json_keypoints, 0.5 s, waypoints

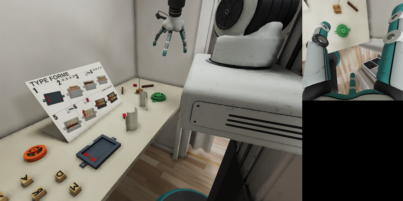R 307 -402 1236, 13 -42 -90, -96 -27 -1, 158, tips 0 -90 147, 112 -37 130, 53 73 147, -53 73 147, -112 -37 130. Base. Camera 149 403 1316, 28 -84 -47, -95 -32 2
{"arm": {"points": [291.7, -351.9, 1344.3, 392.8, -378.2, 1237.4, 221.1, -425.5, 1235.0], "thumb": [0.0, -90.0, 146.6], "index": [112.1, -36.5, 129.9], "middle": [52.8, 72.8, 146.7], "ring": [-52.8, 72.8, 146.7], "little": [-112.1, -36.5, 129.9]}, "base": [0.0, 0.0, 0.000]}

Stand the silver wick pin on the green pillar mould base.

{"arm": {"points": [316.2, -367.1, 1328.2, 409.3, -391.1, 1219.0, 250.1, -433.3, 1216.7], "thumb": [0.0, -78.6, 146.8], "index": [113.2, -36.8, 129.5], "middle": [46.1, 63.8, 146.9], "ring": [-46.1, 63.8, 146.9], "little": [-113.2, -36.8, 129.5]}, "base": [-0.2, -0.1, 0.000]}
